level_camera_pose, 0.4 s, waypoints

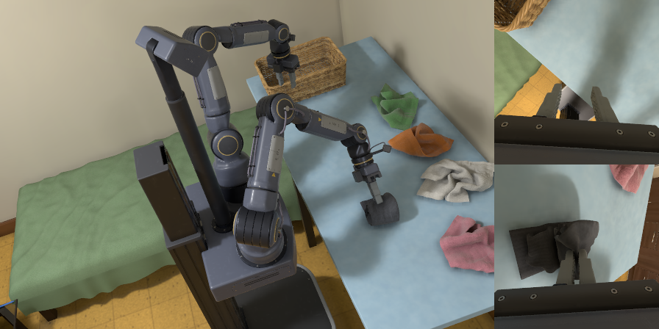R 136 1332 1135, 21 77 -60, 24 -64 -73, 6. L -106 1162 1617, 0 100 -1, 82 0 -57, 44. Base. Camera 2201, -15 68 71, 98 22 0
R534833534521577440524436427006 L474791654500600499582500443044 B500500500

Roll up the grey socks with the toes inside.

R533833537525567430522426437005
